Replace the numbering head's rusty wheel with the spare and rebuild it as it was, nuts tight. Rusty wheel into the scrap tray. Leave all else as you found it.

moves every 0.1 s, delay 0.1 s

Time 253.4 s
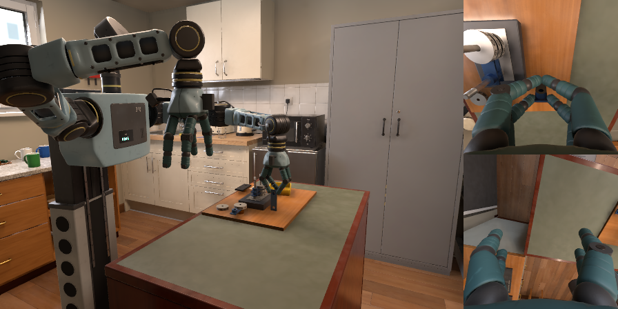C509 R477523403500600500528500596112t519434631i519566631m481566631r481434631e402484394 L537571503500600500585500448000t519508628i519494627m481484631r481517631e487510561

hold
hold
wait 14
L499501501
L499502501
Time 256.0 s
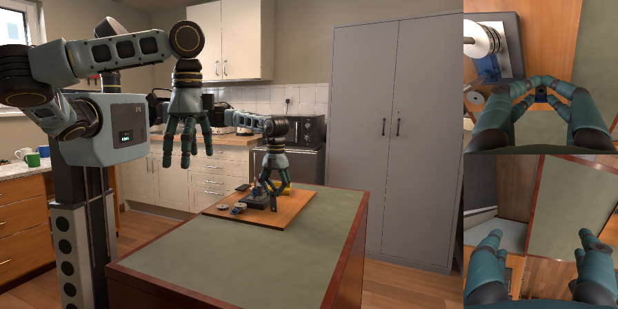C509 R477523403500600500528500596112t519434631i519566631m481566631r481434631e402484394 L536573500500600500585500448000t519508628i519494627m481484631r481517631e487510560

L492503490
L492504489
L492505489
L491507489
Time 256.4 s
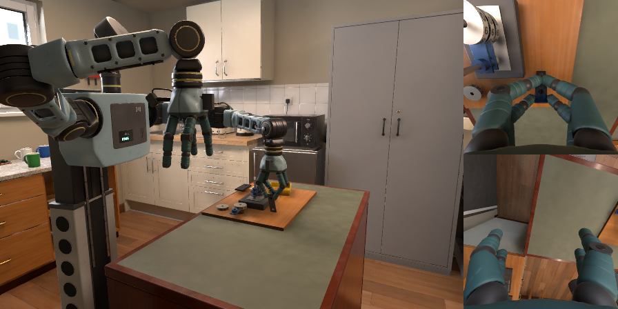C509 R477523403500600500528500596112t519434631i519566631m481566631r481434631e402484394 L533574497500600500585500448000t519508628i519494627m481484631r481517631e486511558

L491508489
L491510489
L492510490
L493511491
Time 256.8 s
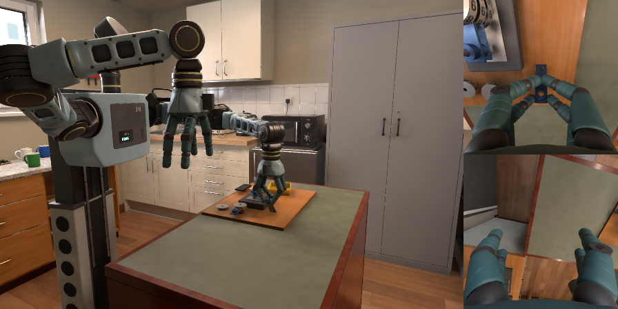C509 R477523403500600500528500596112t519434631i519566631m481566631r481434631e402484394 L531577492500600500585500448000t519508628i519494627m481484631r481517631e486512555

L494512493
L494513494
L495512495
L496511496
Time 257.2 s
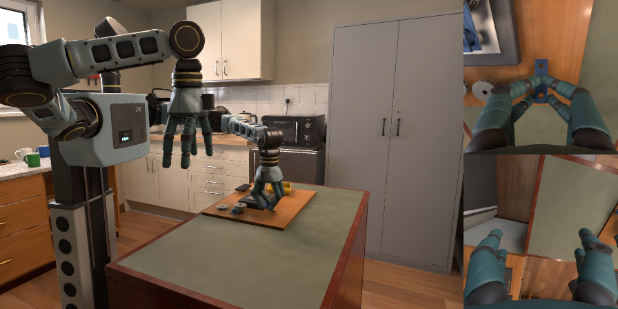C509 R477523403500600500528500596112t519434631i519566631m481566631r481434631e402484394 L529582489500600500585500448000t519508628i519494627m481484631r481517631e485515551

L497508498
L497506499
hold
hold
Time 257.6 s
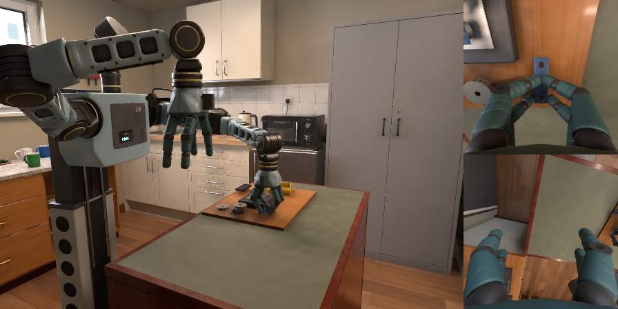C509 R477523403500600500528500596112t519434631i519566631m481566631r481434631e402484394 L528584488500600500585500448000t519508628i519494627m481484631r481517631e484516550

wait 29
L499500502t500506502i500494502m500505498r500494498
Lt500520503i500479504m500490500r500509500
Lt500528503i500470504m500479500r500519500
Lt500524501i500473503m500478500r500521500
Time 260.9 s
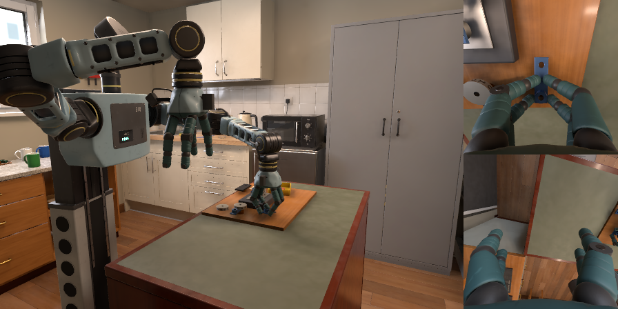C509 R477523403500600500528500596112t519434631i519566631m481566631r481434631e402484394 L528585488500600500585500448009t519514630i519489628m481483631r481518631e484516550

Lt500514500m500484500
Lr500508500
Lm500498500
hold
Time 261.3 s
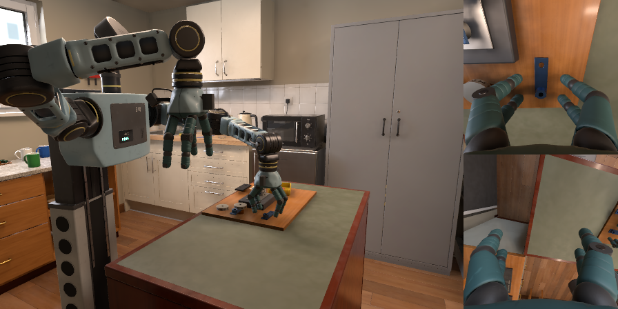C509 R477523403500600500528500596112t519434631i519566631m481566631r481434631e402484394 L528585488500600500585500448059t519538631i519463631m481462631r481538631e484516550

Li500499500
L499498501
L499492502
L500485504
L502480508500501500500
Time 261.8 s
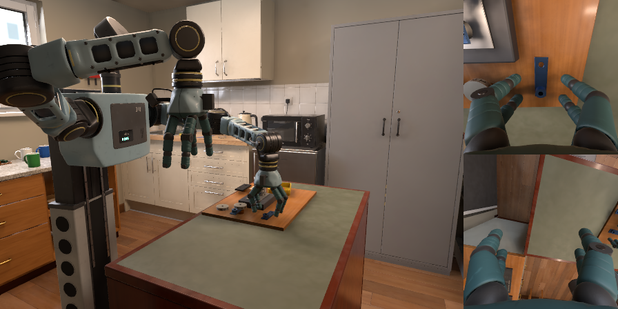C509 R477523403500600500528500596112t519434631i519566631m481566631r481434631e402484394 L528584488500600500585500448060t519538631i519462631m481462631r481538631e484516550

L504480511500502500500
L504485510
L502492507
hold
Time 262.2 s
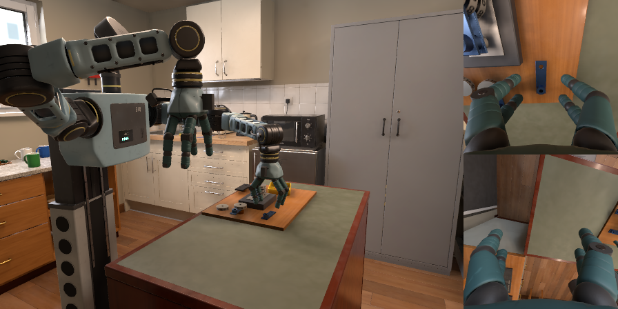C509 R477523403500600500528500596112t519434631i519566631m481566631r481434631e402484394 L530578491500600500585500447060t519538631i519462631m481462631r481538631e485513553

hold
hold
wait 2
L496499497500501500500t500510500i500489500m500490500r500510500
L494500492
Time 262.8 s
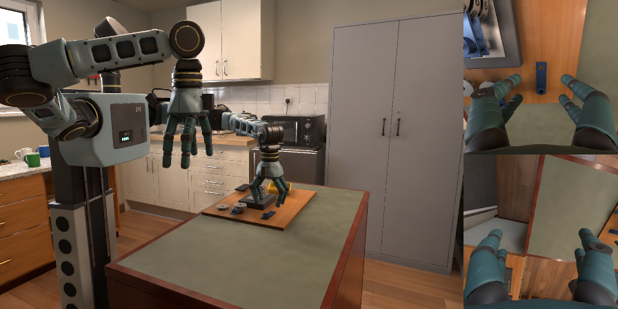C509 R477523403500600500528500596112t519434631i519566631m481566631r481434631e402484394 L530577491500600500585500447060t519538631i519462631m481462631r481538631e485513553

L491500488i500491500
L491500488
L493500492
L496500496
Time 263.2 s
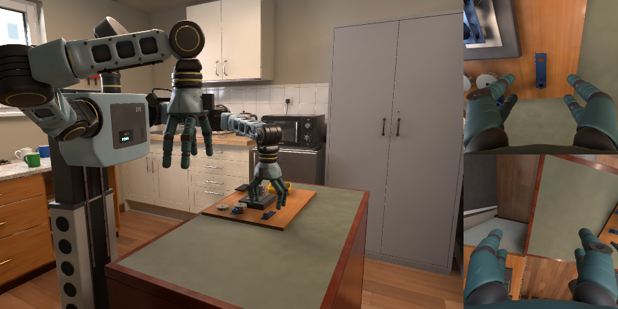C509 R477523403500600500528500596112t519434631i519566631m481566631r481434631e402484394 L527578487500600500584500446079t519548631i519453631m481453631r481548631e485513551

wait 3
Lm500499500
Lt500503501i500497501m500497501r500503501
Lt500509501i500491501m500491501r500509501
Lt500514500i500485500m500485500r500514500
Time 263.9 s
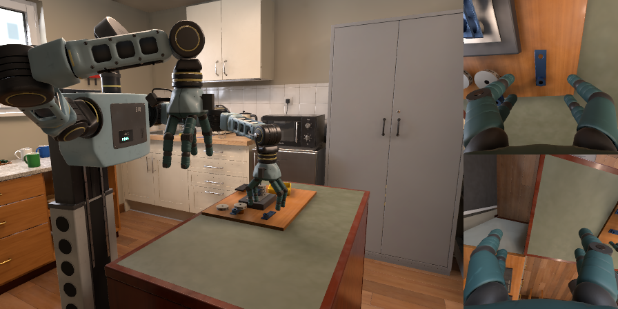C509 R477523403500600500528500596112t519434631i519566631m481566631r481434631e402484394 L527578486500600500584500446081t519548631i519452631m481452631r481548631e484513550

Lt500515499i500485499m500485499r500515499
Lt500510499i500489499m500489499r500511499
hold
hold
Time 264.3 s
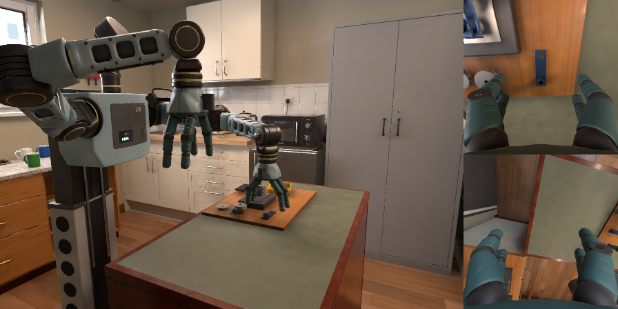C509 R477523403500600500528500596112t519434631i519566631m481566631r481434631e402484394 L527578486500600500584500446112t519565631i519436631m481437631r481563631e484513550

hold
Lt500494500i500506500m500507500r500493500
L499500502t500487500i500512500m500513500r500487500
hold
L499501502t500488500i500511500m500512500r500488500
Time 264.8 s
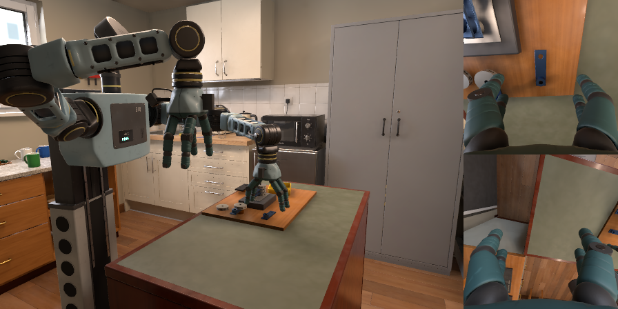C509 R477523403500600500528500596112t519434631i519566631m481566631r481434631e402484394 L527578486500600500584500446100t519557631i519441632m481442631r481558631e484513550

L499501501t500488499i500511500m500512500r500488500
L499501501t500488494i500511498m500512495r500488495
L499501501t500487488i500511494m500512490r500488490
L499501502t500484483i500512487m500516484r500484484
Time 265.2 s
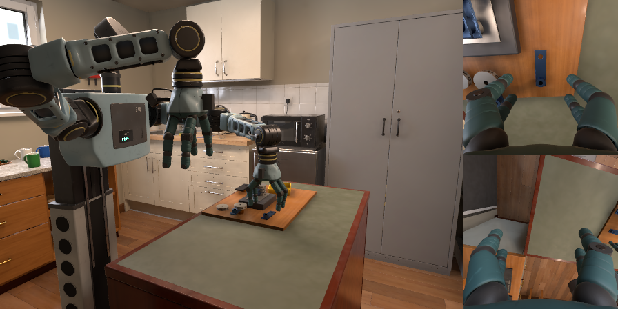C509 R477523403500600500528500596112t519434631i519566631m481566631r481434631e402484394 L527578486500600500584500446073t519543628i519454631m481456629r481544630e484513549

L499504502t500486485i500516482m500515484r500485484
L499508502t500490489i500514485m500512487r500488487
L498512501t500493494i500511489m500508491r500491491
L498515501t500498497i500508493m500503496r500497496
